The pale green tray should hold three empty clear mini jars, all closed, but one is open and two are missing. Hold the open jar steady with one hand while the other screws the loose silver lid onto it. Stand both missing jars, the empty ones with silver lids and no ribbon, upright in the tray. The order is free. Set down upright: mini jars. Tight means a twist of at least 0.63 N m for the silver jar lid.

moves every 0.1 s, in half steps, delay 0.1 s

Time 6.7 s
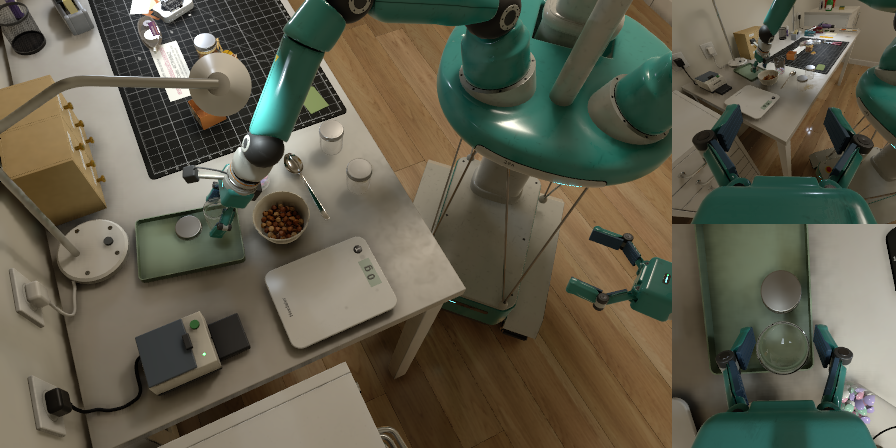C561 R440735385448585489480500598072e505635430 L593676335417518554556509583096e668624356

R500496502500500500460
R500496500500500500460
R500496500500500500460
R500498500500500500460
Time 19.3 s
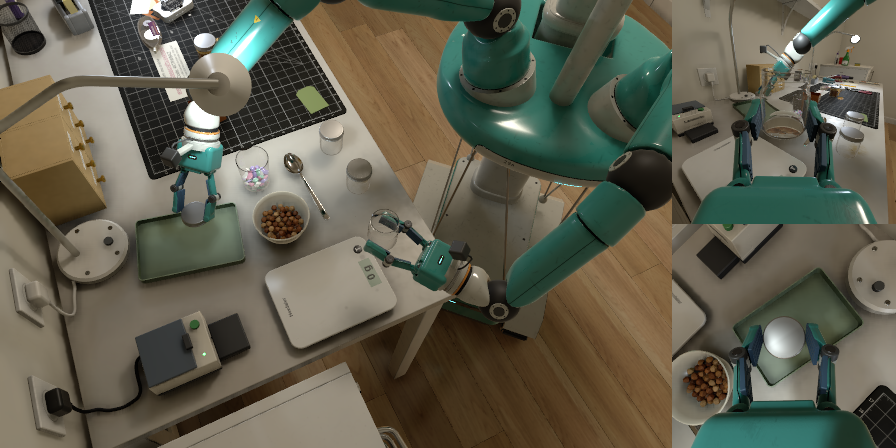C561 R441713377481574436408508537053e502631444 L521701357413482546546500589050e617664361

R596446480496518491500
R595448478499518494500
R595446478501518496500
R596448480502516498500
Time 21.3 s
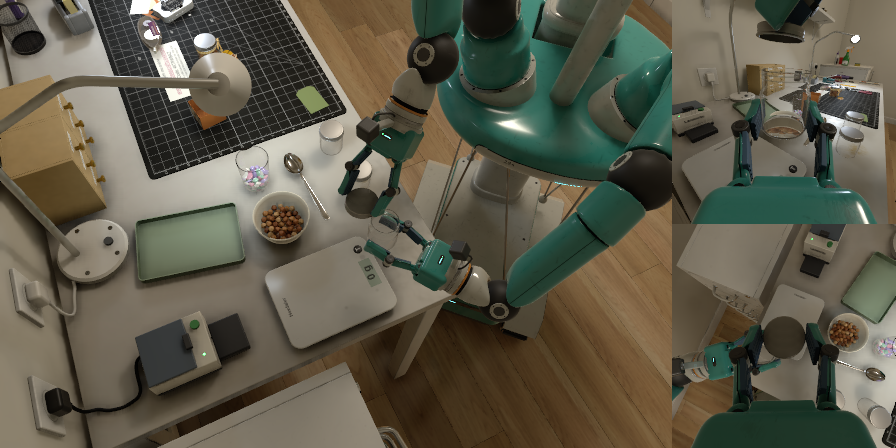C561 R517677359461577449423502563053e543592448 L521701357413482546546500589050e617664361

R542524485508498498500
R521524493
R508516498
R502506502
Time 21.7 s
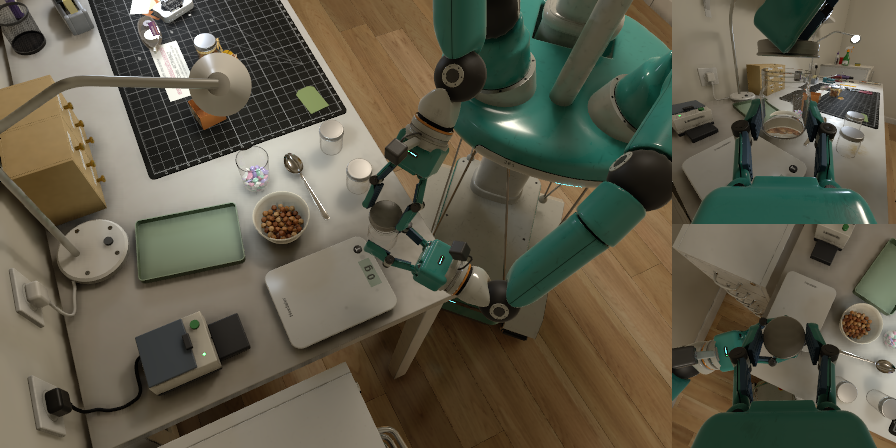C561 R523682357462579452422501563053e543593443 L521701357413482546546500589050e617664361

hold
hold
hold
R500500500
R500504500502500502500
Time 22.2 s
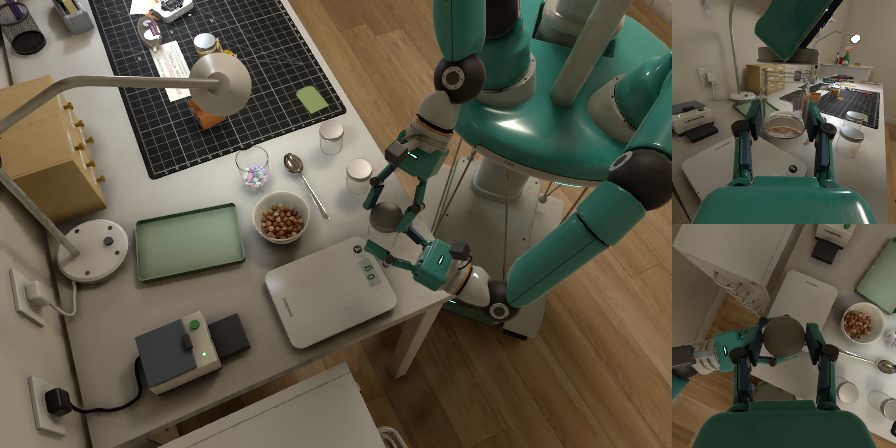C561 R523682357462579452422501563053e543593442 L521701357413482546546500589050e617664361

R498506500
R500506500
R500508502
R500508502
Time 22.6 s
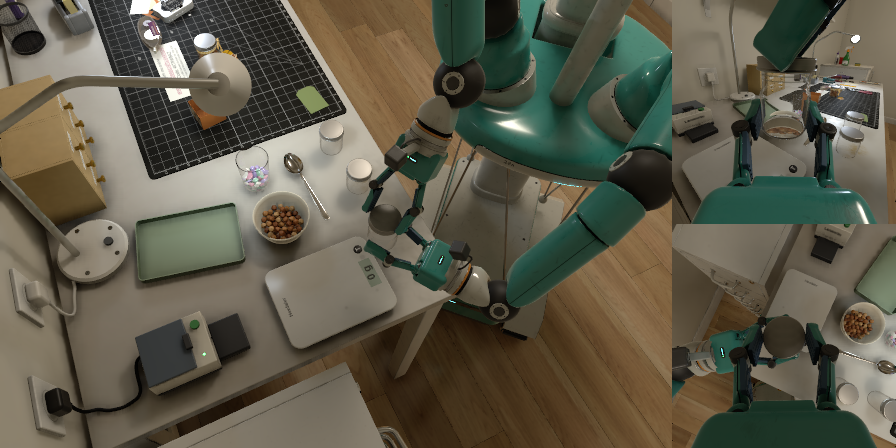C561 R522684357461579453422500563053e543593441 L521701357413482546546500589050e617664361

R500506502
R500504502
R500502502
R500504500
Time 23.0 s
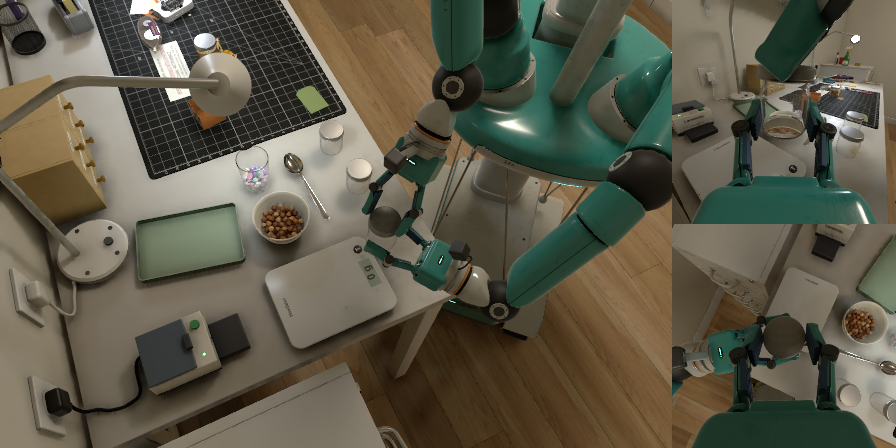C561 R523686357461579452422500563053e542594440 L521701357413482546546500589050e617664361

R500504500
R500496502 L500496502
R500496502 L500496502
hold
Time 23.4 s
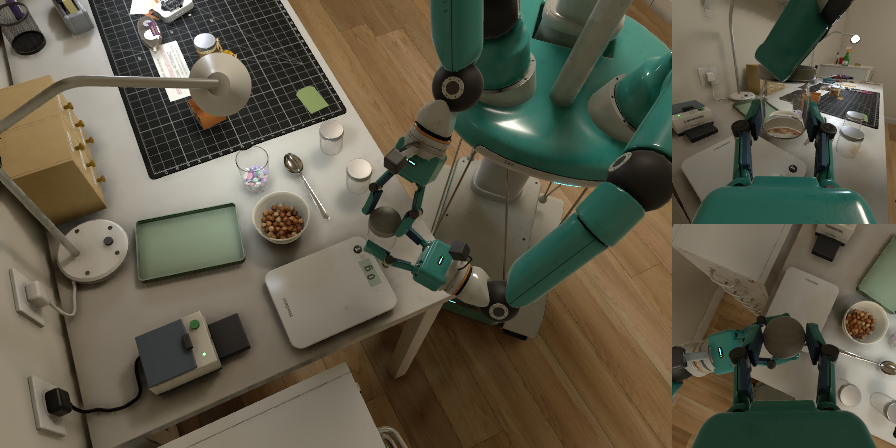C561 R523686357461579452422500563053e542594440 L521701357413482546546500589050e617664361

hold
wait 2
R500498502500500500517
hold
hold
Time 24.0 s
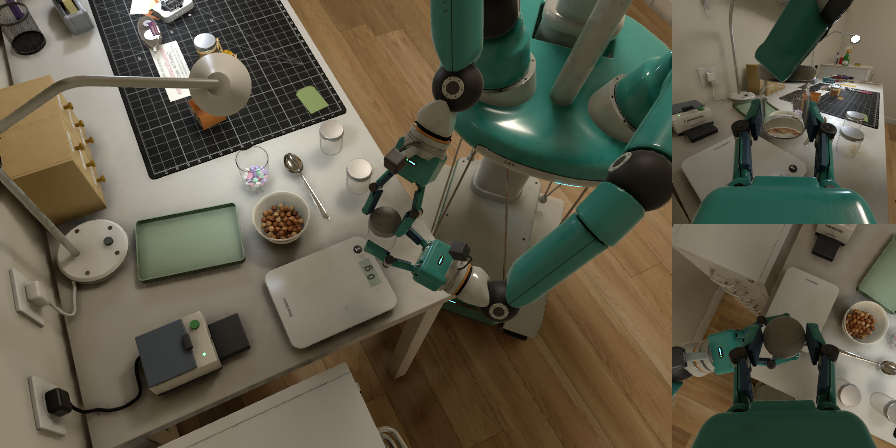C561 R523686357461579452422500563058e542594440 L521701357413482546546500589050e617664361

R500496500
hold
R500498502504498499500
R500500502509496496500
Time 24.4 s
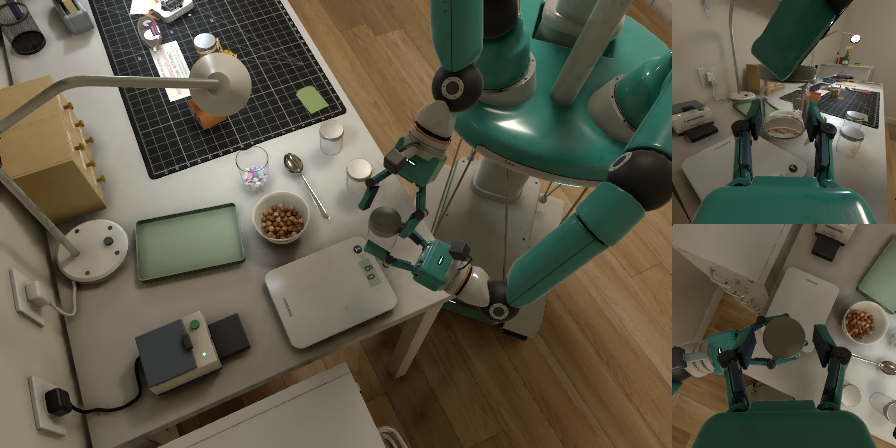C561 R522686357462580453422499562070e542594440 L521701357413482546546500589050e617664361

R500502500516494490500
R498502500523492485500
R498504500525490482500
R500504500525490482500
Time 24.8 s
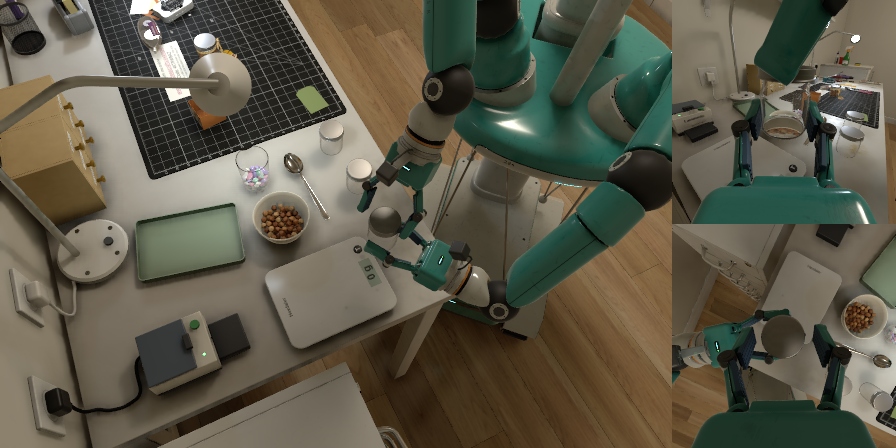C561 R522687357472589464418498558070e541595438 L521701357413482546546500589050e617664361

R502504500527490484500
R502504500527488484500
R500504500527488482500
R500502502527490482500
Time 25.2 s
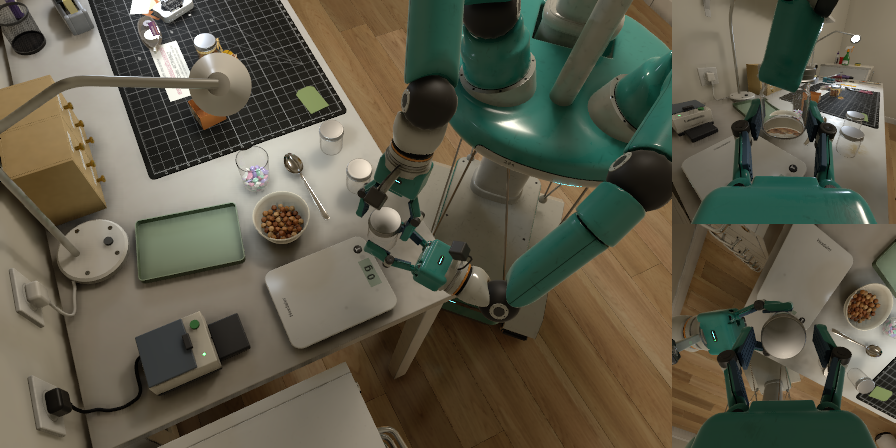C561 R522688357486597482414498551070e539599431 L521701357413482545546500589050e617664361

R502502502525490484500
R502502502521490485500
R500502502516492488500
R500500502511496494500
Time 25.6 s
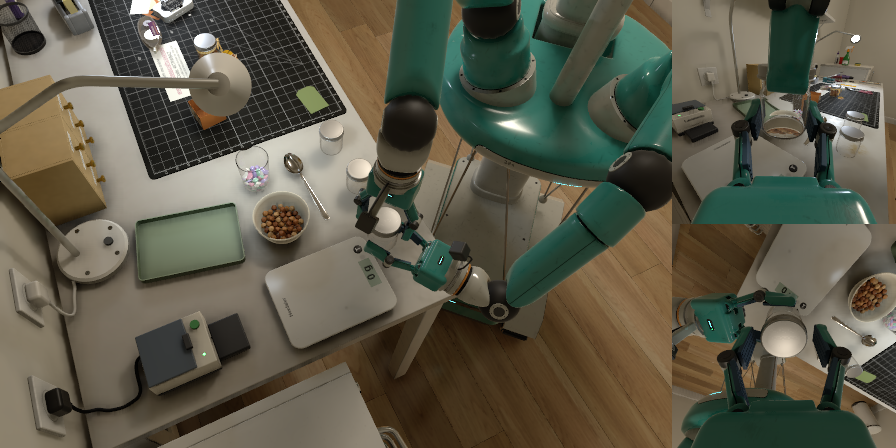C561 R522689357498600497410500544070e537604424 L521701357413482546546500589050e617664361

R500498502505498497500
hold
hold
R500498500500500500460
R500498500500500500460
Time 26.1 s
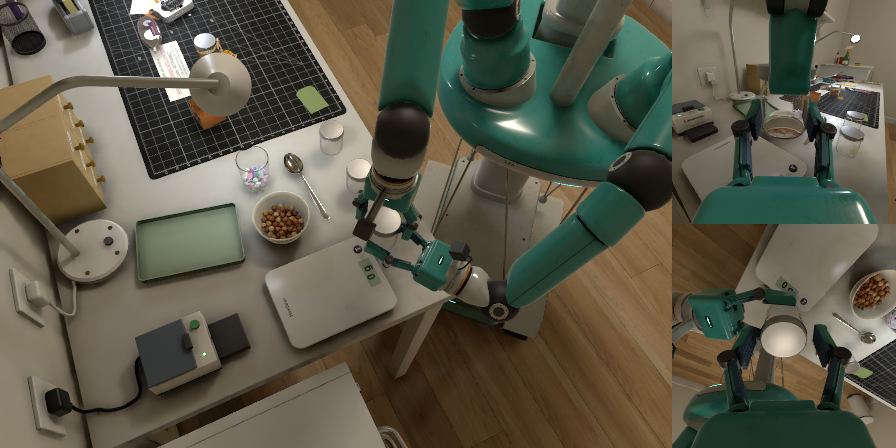C561 R522689357500600500410500543070e536605422 L521701357413482546546500589050e617664361

R500498502500500500460
R500496502500500500460
R500496502500500500490
R500498502500500500490
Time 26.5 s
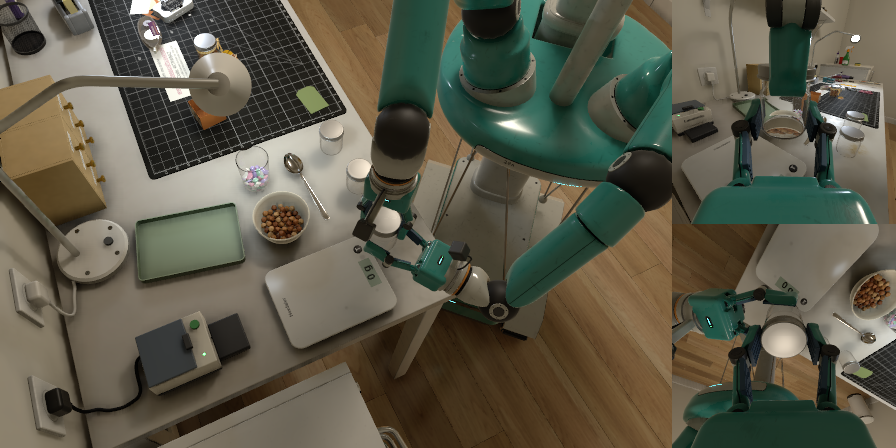C561 R522689357500600500410500544053e536605422 L521701357413482546546500589050e617664361

R500498502500500500490
hold
hold
hold
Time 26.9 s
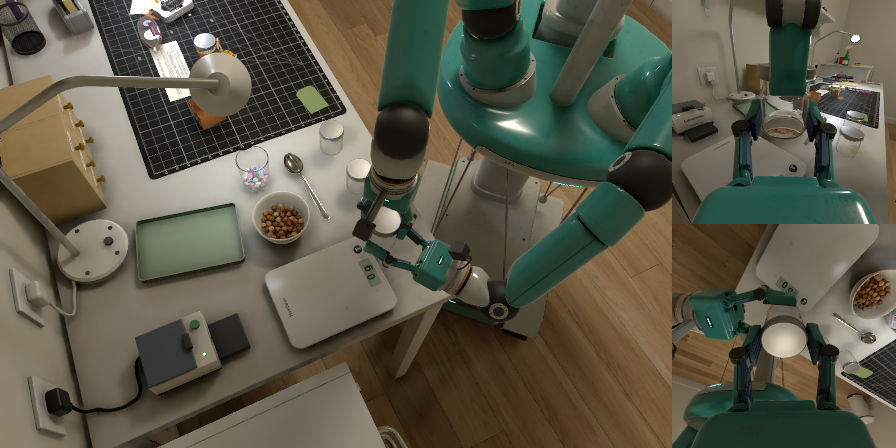C561 R522690357500600500410500544053e536605422 L521701357413482546546500589050e617664361

hold
R500498500500528502500
R500498500500558500500
R500498502500584500500
R500496502500600500500
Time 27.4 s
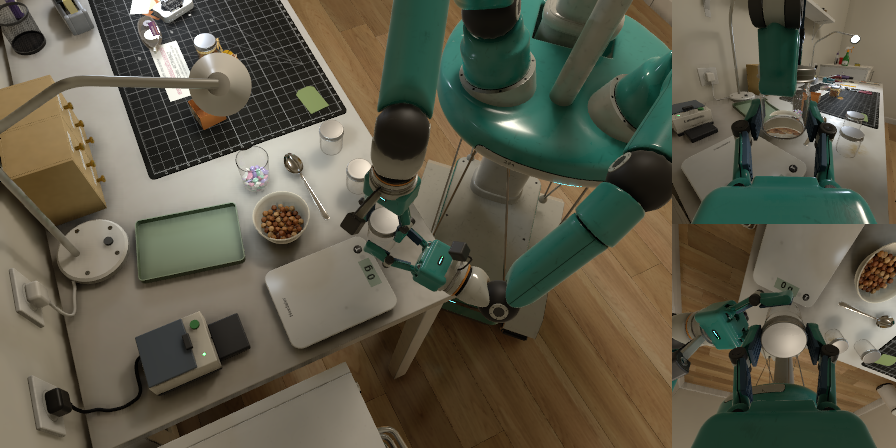C561 R522690357500600500432500574053e536605422 L521701357413482546546500589050e617664361

R500496502500608500500
R500498500500610500500
R500498500500610500500
R500496500500610502500
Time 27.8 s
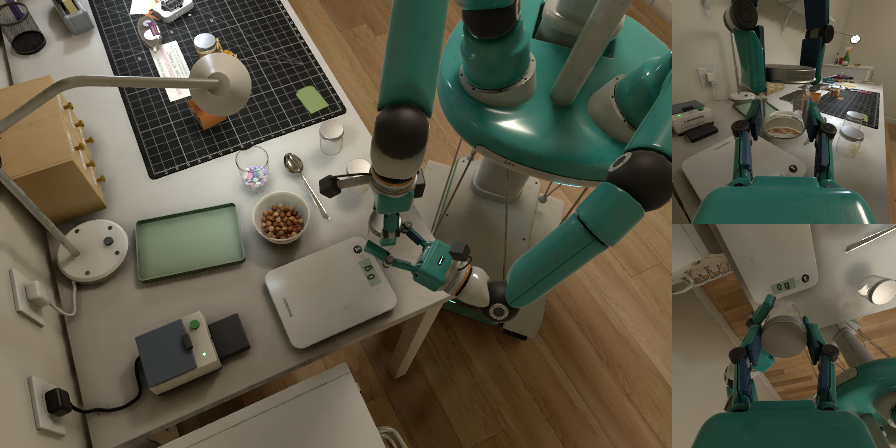C561 R522690357500600500507500600053e536605422 L521701357413482546546500589050e617664361

R500496502500610502500
R500496502500610500500
R500496500500612500500
R500496500500612500500
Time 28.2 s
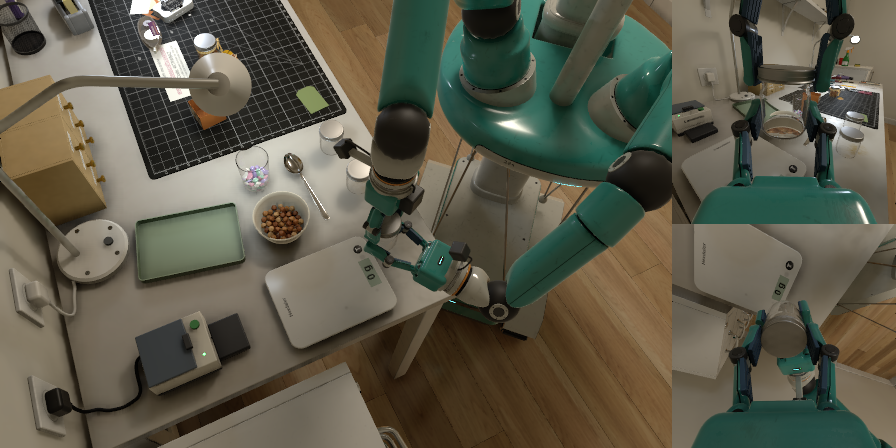C561 R522690357500600500578500563053e536605422 L521701357413482545546499589050e617664361

R500496500500610500500
R500496500498610500500
R500496500498610502500
R500496500500610502500
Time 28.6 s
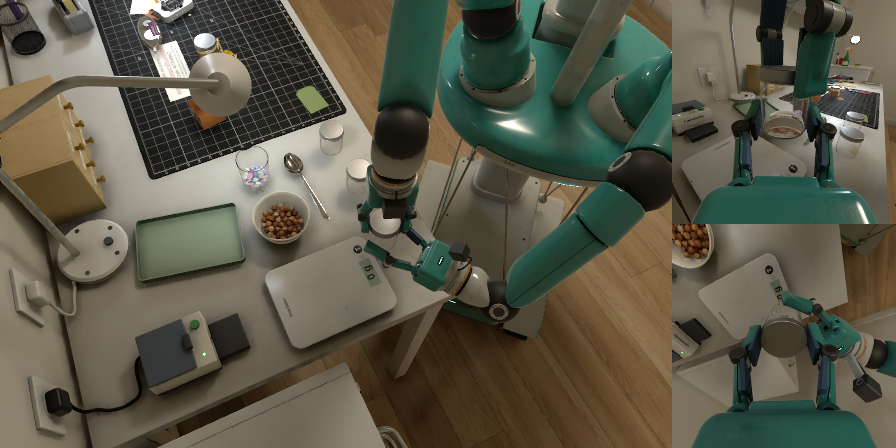C561 R522690357500600500599500486053e536605422 L521701357413482545546500589050e617664361

R498496498500610500500
R498496500500610500500
R498494500500610502500
R498494500500608502500
